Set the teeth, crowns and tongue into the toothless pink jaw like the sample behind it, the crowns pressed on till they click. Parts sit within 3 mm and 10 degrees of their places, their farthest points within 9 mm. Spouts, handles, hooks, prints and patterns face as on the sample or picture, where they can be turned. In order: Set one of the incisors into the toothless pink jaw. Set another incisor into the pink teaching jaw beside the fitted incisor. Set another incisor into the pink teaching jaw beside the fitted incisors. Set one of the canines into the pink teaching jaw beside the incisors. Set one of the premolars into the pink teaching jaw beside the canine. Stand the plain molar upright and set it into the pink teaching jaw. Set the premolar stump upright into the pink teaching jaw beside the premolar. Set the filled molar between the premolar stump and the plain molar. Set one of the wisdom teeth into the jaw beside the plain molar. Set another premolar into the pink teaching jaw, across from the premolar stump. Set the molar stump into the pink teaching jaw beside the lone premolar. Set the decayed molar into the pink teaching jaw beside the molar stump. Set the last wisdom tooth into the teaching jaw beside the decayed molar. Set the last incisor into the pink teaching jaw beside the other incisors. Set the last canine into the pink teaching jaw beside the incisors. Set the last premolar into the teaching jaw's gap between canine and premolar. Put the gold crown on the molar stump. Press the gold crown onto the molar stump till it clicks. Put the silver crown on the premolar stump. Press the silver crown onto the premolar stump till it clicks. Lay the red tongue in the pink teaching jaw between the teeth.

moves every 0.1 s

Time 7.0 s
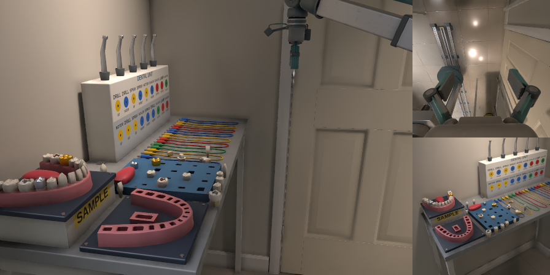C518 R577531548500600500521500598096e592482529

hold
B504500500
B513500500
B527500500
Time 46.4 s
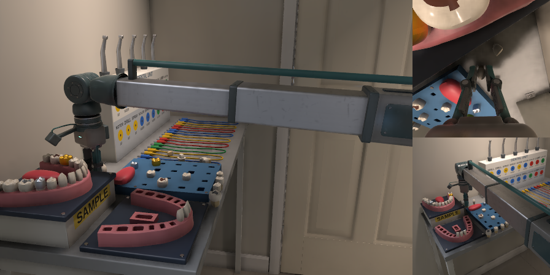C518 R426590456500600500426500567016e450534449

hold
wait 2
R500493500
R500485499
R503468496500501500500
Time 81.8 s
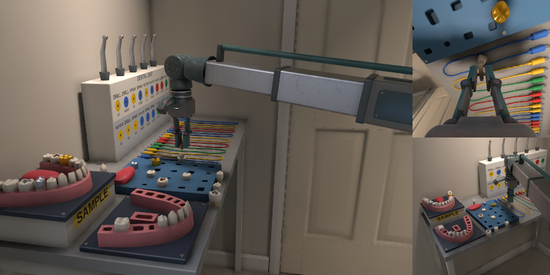C518 R483582496503600501413502549015e503527486

R518500474530501484500
R518499474530501484500
R517499474530501484500
R517498475530501484500
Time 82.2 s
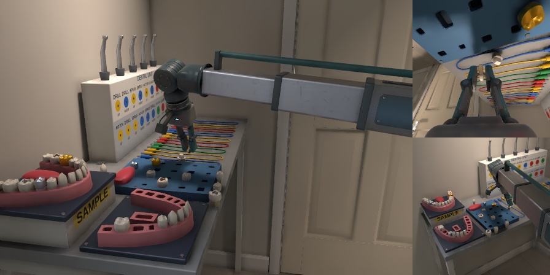C518 R488582488520593532414501551015e500530462

R517498475530501483500
R518498475531501483500
R517498474531501483500
R518497473531502483500
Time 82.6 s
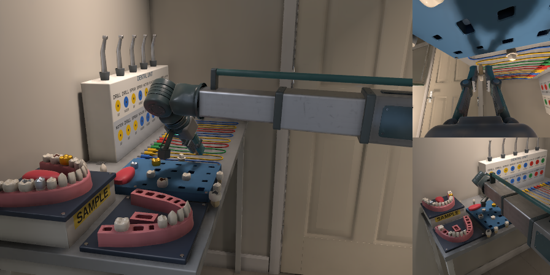C518 R494581480536572559414501552015e497539441

R518498472530502483500
R519504469528501484500
R519511468525501485500
R515516475517501490500
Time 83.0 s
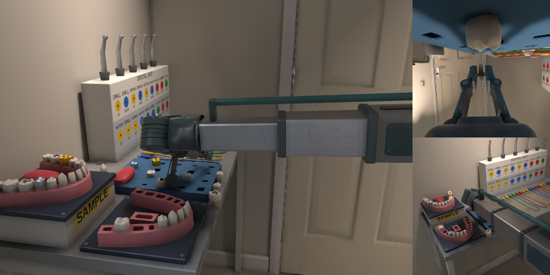C518 R500583471548544576415500553015e497553424

R509518485510501494500
R504513494
R501508498501500499500
hold
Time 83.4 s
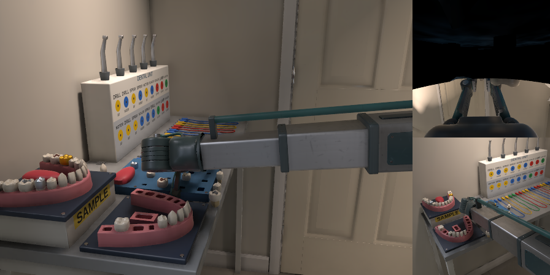C518 R501586468550538578416500554015e497562419

R500501500
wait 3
R500501500501500501500
R500503500
R500504500502499502500
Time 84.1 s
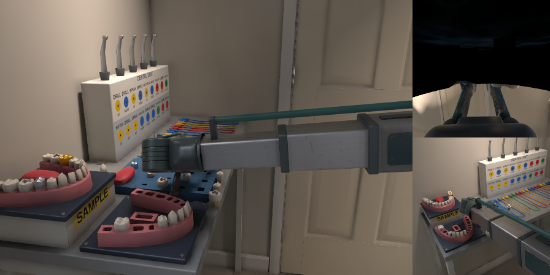C518 R501587468549538578416499553015e497562419

R500505500503499502500
R500505500
R500505500
hold
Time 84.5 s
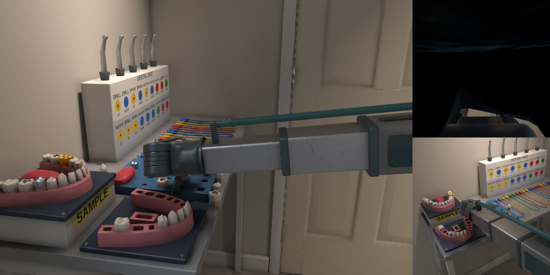C518 R501589468548537580415496553015e498564418

R500502500500500500509
hold
hold
hold
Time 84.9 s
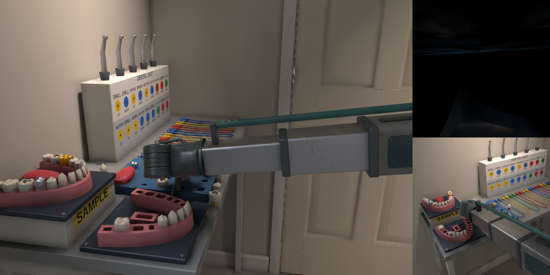C518 R501589468548537580415496553024e498565418

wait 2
R497497495
R494494489
R492489484
R491484483
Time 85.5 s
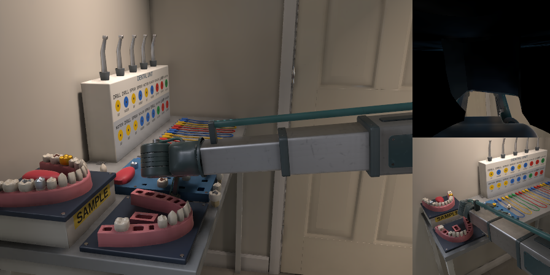C518 R500588465548537580415496553024e497563416

R493481487
R495481492
R497486496
hold
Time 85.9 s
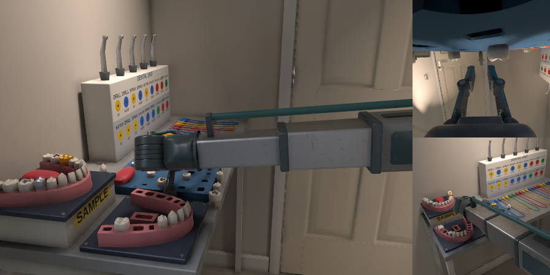C518 R498582462548537580415496553024e495559413

hold
hold
hold
R501493501
R502486503
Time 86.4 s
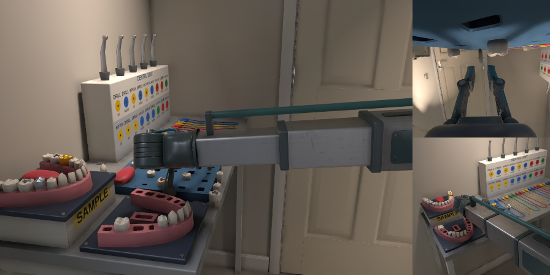C518 R498581462548537580415497553024e495558413

R506480512
R510480521499501501500
R512486524492506505500
R512494522484514511500
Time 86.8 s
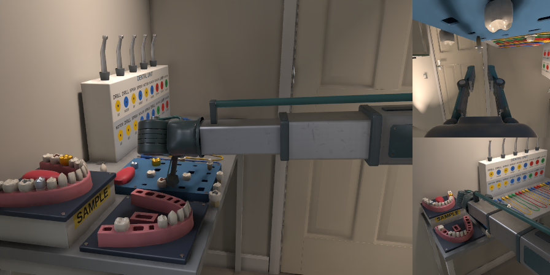C518 R500575467548539578416496554024e497552418

R508501514473525522500
R505504507465534531500
R502504501465540538500
R500503498468543540500
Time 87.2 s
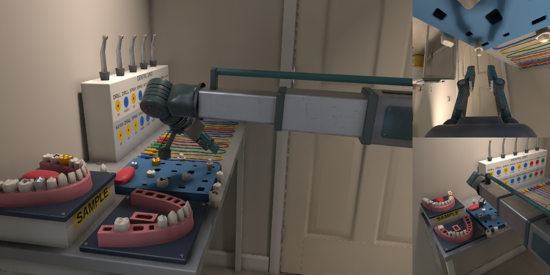C518 R502576471551573545438496578024e497535438

R499503498476545540500
R498503499482545538500
R498503499489545534500
R498502500494545530500
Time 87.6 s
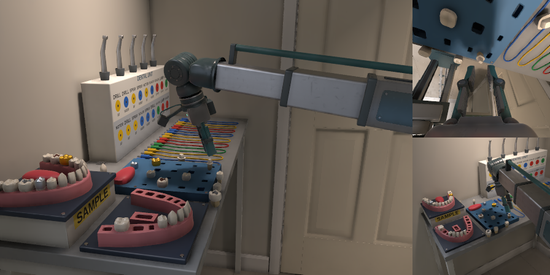C518 R502577470526596507483498599024e510525456

R499502500498546524500
R499503501501546519500
R500504501502544513500
R500505501502539508500
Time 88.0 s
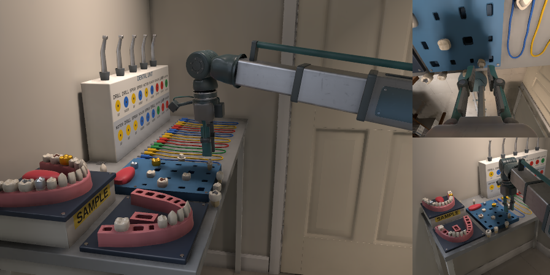C518 R502578470504600499532500595024e521524459

R500504501501527504500
hold
hold
R500500500500502500500
